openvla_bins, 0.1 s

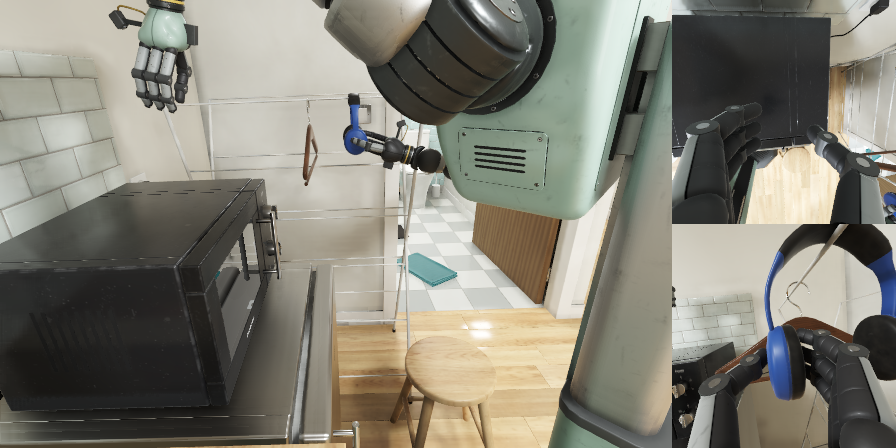R 66 -261 1094, -95 -29 6, 16 -34 93, 27, tips 0 -25 145, 23 21 146, 0 21 147, -23 20 147. L -317 -241 670, -18 86 48, 12 -46 88, 52, tips 0 36 145, 23 -34 147, 0 -34 147, -23 -34 147. Camera 1338, -4 -93 -38

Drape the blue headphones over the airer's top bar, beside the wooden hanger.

128 129 128 127 127 129 25 128 121 132 128 132 130 128 132 130 128 132 130 128 128 128 128 128 128 106 128 128 128 128 128 128 128 128 128 128 128 128
